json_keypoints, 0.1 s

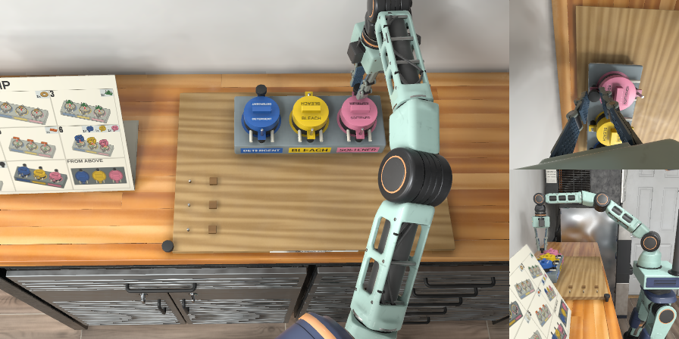R 664 -78 131, 0 1 -100, -95 -30 -1, 25. Base. Camera -56 187 1239, 42 -1 -91, -1 -100 1
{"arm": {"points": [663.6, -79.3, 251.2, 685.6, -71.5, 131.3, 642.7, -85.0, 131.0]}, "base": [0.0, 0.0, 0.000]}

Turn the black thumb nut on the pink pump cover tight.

{"arm": {"points": [662.8, -80.8, 251.2, 679.9, -83.0, 131.1, 644.3, -77.5, 131.3]}}
